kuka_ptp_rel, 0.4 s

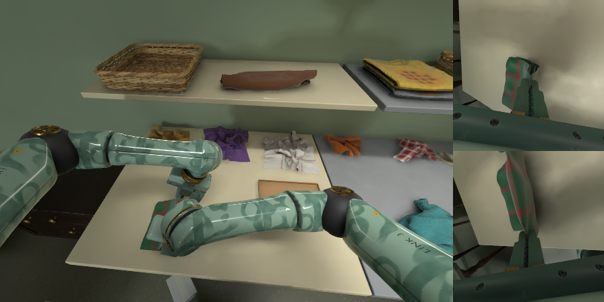R joints 62 -3 -94 105 65 -87 136, 283 180 910, 16 45 -88, 1 -89 -45, 3. L joints 80 27 -100 103 114 -129 -54, 415 183 909, 0 45 -90, 1 -90 -45, 3. Torso joints 370. Base. Head 6 46. Camera 135 8 1408, 69 7 -72, 10 -99 0

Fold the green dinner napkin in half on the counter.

R: PTP_REL {A1 -2.93, A2 4.89, A3 -1.32, A4 1.99, A5 -5.39, A6 4.84, A7 -2.76}
L: PTP_REL {A1 -2.40, A2 -5.13, A3 -1.32, A4 -5.38, A5 -1.77, A6 0.39, A7 0.53}
L: GRIP(0.0)
